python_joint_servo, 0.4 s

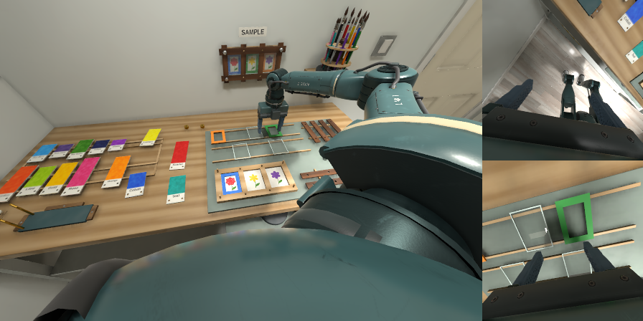R joints 88 73 -100 78 -88 78 35, 451 -516 923, 0 1 -100, -51 -86 0, 78. L joints 112 66 -87 126 -68 103 -116, 331 251 1129, 0 0 -100, 0 -100 0, 110. Torso joints 429. Base. Head -40 48. Camera 90 -51 1355, 51 -43 -74, -64 -77 0
right.servo_j([1.529, 1.280, -1.752, 1.361, -1.529, 1.353, 0.607])
right.gripper.move(0.078)
left.servo_j([1.961, 1.144, -1.512, 2.202, -1.189, 1.802, -2.032])
left.gripper.move(0.110)
torso.move(0.429)
base.move(0.000, 0.000, 0.000)
head.move(-0.698, 0.836)

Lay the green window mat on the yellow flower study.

right.servo_j([1.463, 1.186, -1.734, 1.049, -1.472, 1.323, 0.383])
head.move(-0.695, 0.835)
